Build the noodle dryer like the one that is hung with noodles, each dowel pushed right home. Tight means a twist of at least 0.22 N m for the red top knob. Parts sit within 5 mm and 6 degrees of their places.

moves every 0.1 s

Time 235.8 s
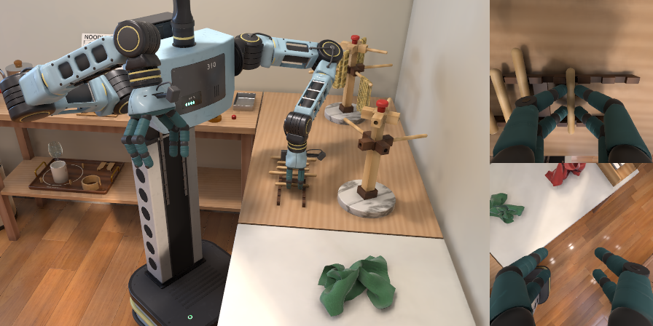C532 R460619444517592465429486431066t519459631i519541631m481541631r481459631e386604479 L542721568501600500488500401008t518511630i519487631m481488631r481512631e569636633

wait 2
L499490501
L500481501500498500500
L502473500500490500500e500489506
L504470500500478500500e500487508
L508463499500462500500
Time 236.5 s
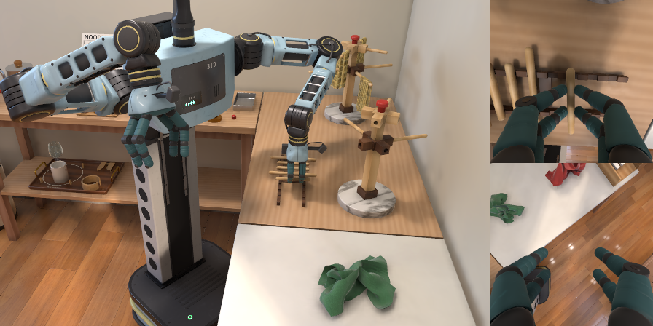C532 R460619444517592465429486431066t519459631i519541631m481541631r481459631e385604479 L543713568501600500497500400008t518511630i519487631m481488631r481512631e569633635

L512456499500449500500
L514451499500441500500
L515449500500437500500
L516449500500435500500
Re501499500 L516450500500434500500e497485508
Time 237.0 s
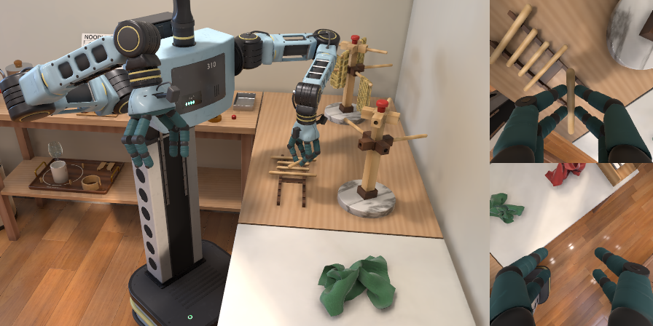C532 R460619444517592465429486431066t519459631i519541631m481541631r481459631e385604479 L548694567501600500570500428008t518511630i519487631m481488631r481512631e568628640

L517450500500434500500e498485507
L517449500500434500500e498484504
L518449501500435500500
L519447501500435500500
L521446502500435500500
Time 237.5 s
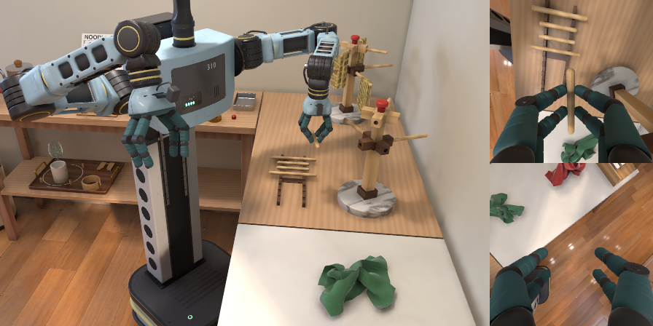C532 R460619444517592465429486431066t519459631i519541631m481541631r481459631e386604479 L556673567501600500599499513008t518511630i519487631m481488631r481512631e567622643

L522445501500436500500
L523446501500439500500
L524449500500444500500
L522460499500455500500
L518474498500469500500t500497499m500508497
